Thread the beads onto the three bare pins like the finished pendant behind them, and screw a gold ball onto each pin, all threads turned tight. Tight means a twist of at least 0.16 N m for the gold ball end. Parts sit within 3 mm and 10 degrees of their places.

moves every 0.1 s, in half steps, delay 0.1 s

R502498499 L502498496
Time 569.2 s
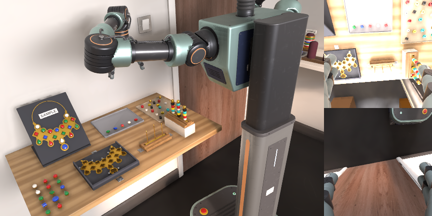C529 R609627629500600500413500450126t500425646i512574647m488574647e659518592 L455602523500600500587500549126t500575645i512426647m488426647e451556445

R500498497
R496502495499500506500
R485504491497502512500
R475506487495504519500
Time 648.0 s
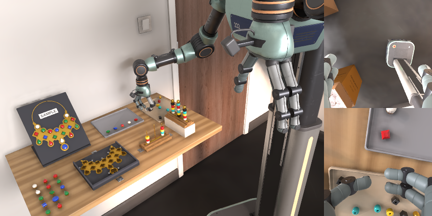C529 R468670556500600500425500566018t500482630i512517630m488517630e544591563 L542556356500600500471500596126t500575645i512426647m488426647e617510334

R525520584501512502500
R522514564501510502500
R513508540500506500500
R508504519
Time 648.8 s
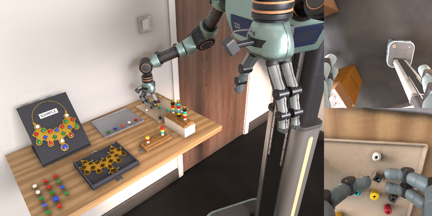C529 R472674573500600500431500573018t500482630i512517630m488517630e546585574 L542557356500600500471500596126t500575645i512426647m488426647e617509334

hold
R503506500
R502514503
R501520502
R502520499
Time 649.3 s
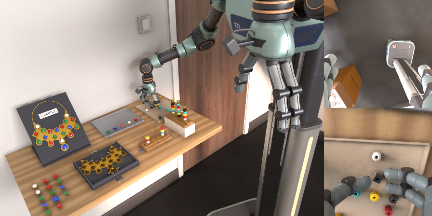C529 R473676573500600500431500573018t500482630i512517630m488517630e546586573 L542556356500600500471500596126t500575645i512426647m488426647e617509334

R502516499
R501510502
hold
R503500500500502500500
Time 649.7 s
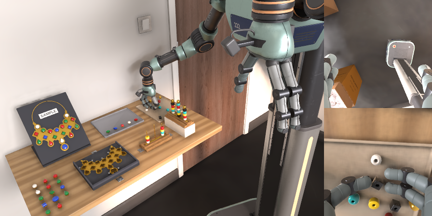C529 R472679573500600500431500573018t500482630i512517630m488517630e545587570 L542557356500600500471500596126t500575645i512426647m488426647e617509334

hold
hold
Rt500505500i500496500m500496500
Ri500495500m500495500
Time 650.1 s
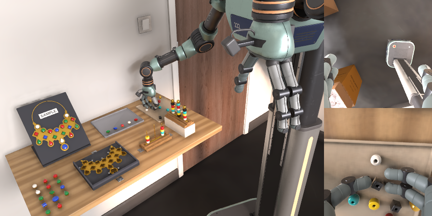C529 R472679573500600500432500573018t500482630i512517630m488517630e544587570 L542556356500600500471500596126t500575645i512426647m488426647e617509334

Rt500505500
Rt500504500i500495500m500495500
Rt500501500i500495500m500498500
Rt500498500i500495500m500501500
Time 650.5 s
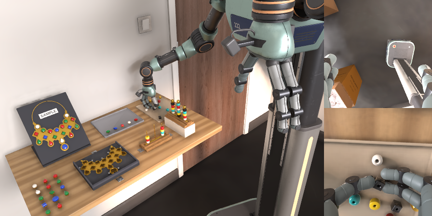C529 R472679573500600500432500573007t500487630i512510631m488513631e545587570 L542557356500600500471500596126t500575645i512426647m488426647e617509334

Ri500495500m500500499
Ri500495500
Rt500503499i500500499m500497499
Rt500504498i500500499
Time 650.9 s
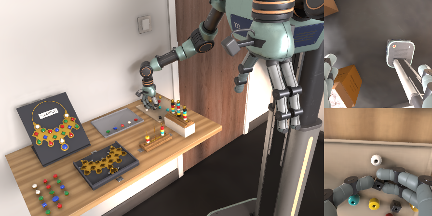C529 R473679573500600500432500573007t500485630i512506631m488513630e545587570 L542557356500600500471500596126t500575645i512426647m488426647e617509334

R501494502m500497499
R500476500500498500500t500503499m500497499
R499456493501496502500
R499444463501492502500
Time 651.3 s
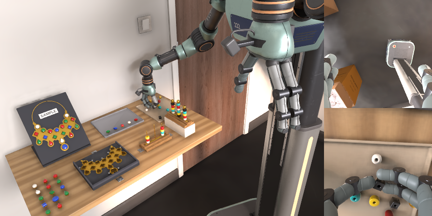C529 R472676573500600500431500573005t500487629i512506630m488512631e545587571 L542557356500600500471500596126t500575645i512426647m488426647e617509334

R497444431500488500500m500496499
R494454408499486498500
R493468394499486498500
R496474387500486500500
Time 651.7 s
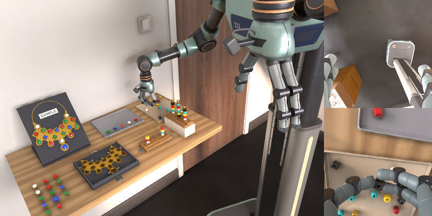C529 R471666558500600500425500566005t500488630i512506630m488512631e547587572 L542556356500600500471500596126t500575645i512426647m488426647e617509334

R500474389500486500500
R511472393500486500500
R520470396498486501500
R534470400498486501500
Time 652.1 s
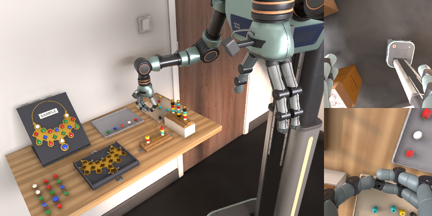C529 R472661534500600500419499558005t500487630i512506630m488512631e548596558 L542557355501600500471500596126t500575645i512426647m488426647e617509334

R545470402499486498500
R552480404499486498500
R553490405500486500500
R549502416500488500500
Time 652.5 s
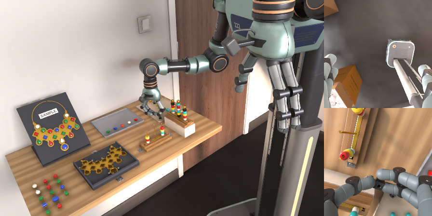C529 R481656513500600500413500549005t500487630i512506630m488512631e555602541 L542557356500600500471500596126t500575645i512426647m488426647e617509334

R538506435500490500500
R525508460
R511504484499498498500
R503502498499498498500
